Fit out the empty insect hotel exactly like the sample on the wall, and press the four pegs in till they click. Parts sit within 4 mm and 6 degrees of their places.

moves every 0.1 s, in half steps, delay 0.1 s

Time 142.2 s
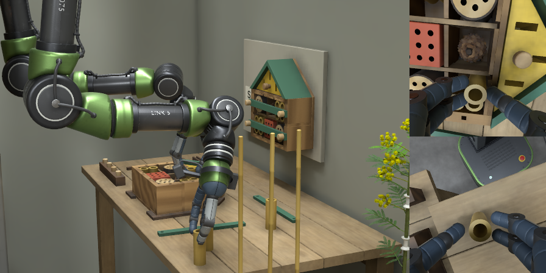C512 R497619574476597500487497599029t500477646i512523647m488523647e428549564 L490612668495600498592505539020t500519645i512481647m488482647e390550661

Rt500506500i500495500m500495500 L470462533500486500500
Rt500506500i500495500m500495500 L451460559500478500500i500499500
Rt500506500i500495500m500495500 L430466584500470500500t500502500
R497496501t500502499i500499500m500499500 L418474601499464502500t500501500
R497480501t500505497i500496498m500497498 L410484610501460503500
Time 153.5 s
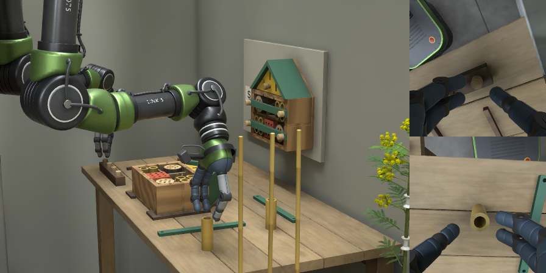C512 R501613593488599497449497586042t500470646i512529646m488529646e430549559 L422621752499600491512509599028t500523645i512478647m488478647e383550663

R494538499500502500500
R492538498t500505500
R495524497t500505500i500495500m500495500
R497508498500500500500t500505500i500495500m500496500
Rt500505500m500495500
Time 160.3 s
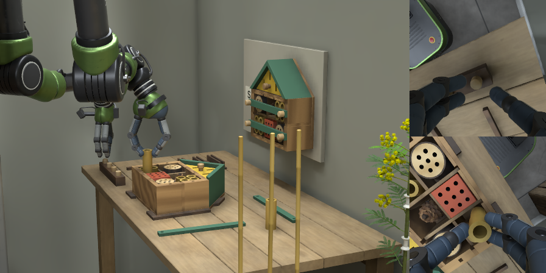C512 R462603681494600492401494512017t500483645i512516646m488517646e444545601 L422621752499600491512509599028t500523645i512478647m488478647e383550663

R497544494
R497538494
R498530495
hold
R499508497
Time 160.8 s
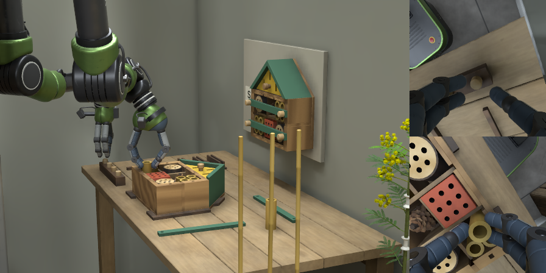C512 R461611681494599492401494512017t500483645i512516646m488517646e444545601 L422621752499600491512509599028t500523645i512478647m488478647e383550663

R499502497
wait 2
Rt500504499i500497499m500497499
R499498497t500501500i500500501m500499500
Rt500498500i500502500m500502500
R499496497t500497500i500503500m500503500
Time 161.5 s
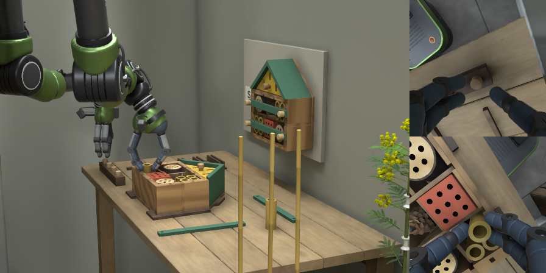C512 R461613681493599492401494512018t500482646i512517646m488517646e444545601 L422621752499600491512509599028t500523645i512478647m488478647e383550663

R503484495t500496500i500504500m500504500
R510470490t500492500i500508500m500508500
R534458473503496499500t500490500i500510500m500509500
R558454454503490499500
R582458436503486499500
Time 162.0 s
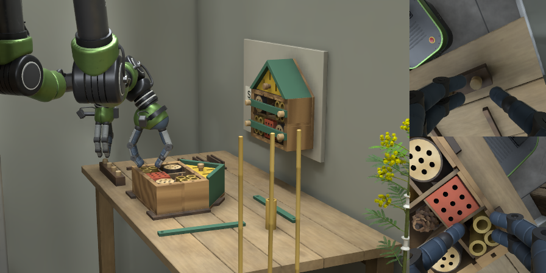C512 R463609679494600493401494512033t500474646i512524647m488525646e444545599 L422621752499600491512509599028t500523645i512478647m488478647e383550663

R599464422503484499500
R608472414503484499500
R612478411504484497500
R614486412504484497500
R614490412504484497500
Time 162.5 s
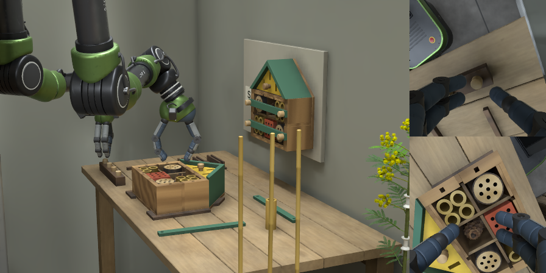C512 R482602665494600494400494501042t500470646i512529647m488529646e447549585 L422621752499600491512509599028t500523645i512478647m488478647e383550663

R614496412504484497500
R614500411502484497500
R614504412502484497500
R614508412504484497500
R614512412504484497500
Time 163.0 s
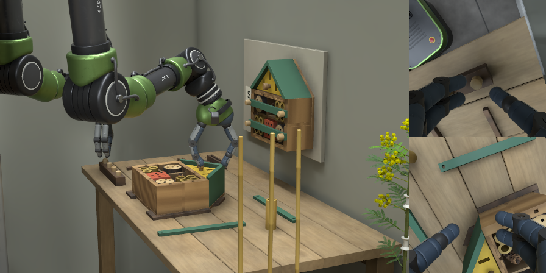C512 R506601648495600496401495490042t500470646i512529647m488529646e447550575 L422621752499600491512509599028t500523645i512478647m488478647e383550663

R612520411504484497500
R611528413504484497500
R606536417505484496500
R589546431504486497500
R569550447504488497500
